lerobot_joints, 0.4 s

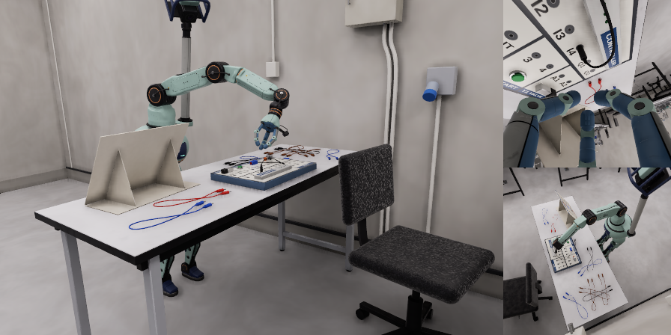R joints -14 61 50 -43 76 85, 647 -4 903, 3 -66 -75, 57 -61 55, 20, tips 0 -18 147, 15 9 146, -15 9 146. Torso joints 277. Base. Camera 1603 -1239 1174, -62 75 -23, 78 63 -3
{"j1.pos": -13.6, "j2.pos": 61.1, "j3.pos": 49.8, "j4.pos": -43.4, "j5.pos": 76.2, "j6.pos": 84.6, "grip.pos": 14, "thumb_x.pos": 0.0, "thumb_y.pos": -17.6, "thumb_z.pos": 146.6, "index_x.pos": 15.5, "index_y.pos": 9.3, "index_z.pos": 146.5, "middle_x.pos": -15.0, "middle_y.pos": 9.2, "middle_z.pos": 146.4, "t1.pos": 277.0, "forward.pos": 0.0, "left.pos": 0.0, "turn_left.pos": 0.0}

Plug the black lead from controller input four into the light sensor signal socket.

{"j1.pos": -16.5, "j2.pos": 51.3, "j3.pos": 69.5, "j4.pos": -50.0, "j5.pos": 71.0, "j6.pos": 67.7, "grip.pos": 13, "thumb_x.pos": 0.0, "thumb_y.pos": -17.7, "thumb_z.pos": 146.7, "index_x.pos": 15.1, "index_y.pos": 9.2, "index_z.pos": 146.3, "middle_x.pos": -14.8, "middle_y.pos": 9.0, "middle_z.pos": 146.3, "t1.pos": 276.9, "forward.pos": 0.0, "left.pos": 0.0, "turn_left.pos": 0.0}
